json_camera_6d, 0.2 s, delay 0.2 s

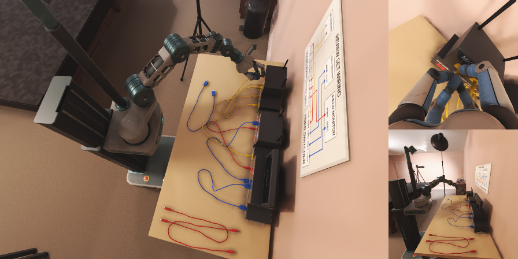R 366 -312 1130, 77 41 50, -26 90 -34, 1, tips 0 -9 157, 31 0 158, 0 11 157, 9 0 141. Base. Camera 1064, -10 -37 -92
{"arm": {"position": [0.366, -0.312, 1.130], "rotation": [0.588, -0.133, -0.798, -0.258, 0.904, -0.340], "gripper": 0.001, "thumb": [0.000, -0.009, 0.157], "index": [0.031, 0.000, 0.158], "middle": [0.000, 0.011, 0.157], "ring": [0.009, 0.000, 0.141]}, "base": [0.000, 0.000, 0.000]}

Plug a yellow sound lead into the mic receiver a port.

{"arm": {"position": [0.377, -0.308, 1.127], "rotation": [0.579, -0.131, -0.805, -0.261, 0.905, -0.335], "gripper": 0.000, "thumb": [0.000, 0.000, 0.151], "index": [0.031, 0.000, 0.157], "middle": [0.000, -0.001, 0.151], "ring": [0.004, 0.000, 0.145]}, "base": [0.000, 0.000, -0.001]}
